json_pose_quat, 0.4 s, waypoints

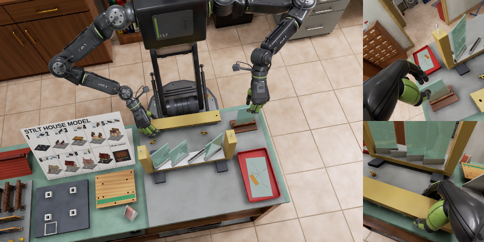R 352 -155 802, 5 51 -86, 100 -1 5, 51, tips 15 13 124, 21 80 125, 4 80 125, -12 78 122, -28 79 109. L 421 265 975, 1 -17 -99, -100 -1 0, 18, tips 15 -31 124, 23 -64 125, 6 -64 125, -10 -40 66, -21 -39 59. Base. Camera 982 -51 2107, -43 1 -90, 16 99 -6
{"right": {"position": [0.352, -0.155, 0.802], "rotation": [0.168, -0.681, -0.683, -0.204], "gripper": 0.051, "thumb": [0.015, 0.013, 0.124], "index": [0.021, 0.080, 0.125], "middle": [0.004, 0.080, 0.125], "ring": [-0.012, 0.078, 0.122], "little": [-0.028, 0.079, 0.109]}, "left": {"position": [0.421, 0.265, 0.975], "rotation": [0.058, 0.709, -0.700, 0.062], "gripper": 0.018, "thumb": [0.015, -0.031, 0.124], "index": [0.023, -0.064, 0.125], "middle": [0.006, -0.064, 0.125], "ring": [-0.010, -0.040, 0.066], "little": [-0.021, -0.039, 0.059]}, "base": [0.000, 0.000, 0.000]}

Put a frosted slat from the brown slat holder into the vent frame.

{"right": {"rotation": [0.166, -0.681, -0.683, -0.204], "gripper": 0.037, "thumb": [0.017, 0.064, 0.104], "index": [0.020, 0.052, 0.119], "middle": [0.004, 0.065, 0.122], "ring": [-0.012, 0.071, 0.120], "little": [-0.027, 0.076, 0.109]}, "left": {"position": [0.420, 0.265, 0.957], "gripper": 0.012, "thumb": [0.015, -0.035, 0.123], "index": [0.024, -0.061, 0.124], "middle": [0.006, -0.061, 0.124], "ring": [-0.010, -0.040, 0.065], "little": [-0.021, -0.039, 0.058]}}
